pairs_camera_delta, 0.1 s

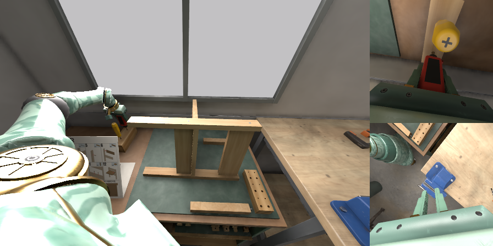R 559 104 226, -6 82 57, 62 -42 66, 18. L -400 -22 798, 4 56 83, -99 -7 10, 42. Base. Head 38 39. Camera 647, 0 -77 -63

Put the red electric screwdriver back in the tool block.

R: position x=+0 y=+0 z=+0 rotation rx=+0.1 ry=+0.0 rz=+0.0 | L: position x=+0 y=+0 z=-1 grip=-10 | base forward=+0 left=+0 turn_left=+0.0
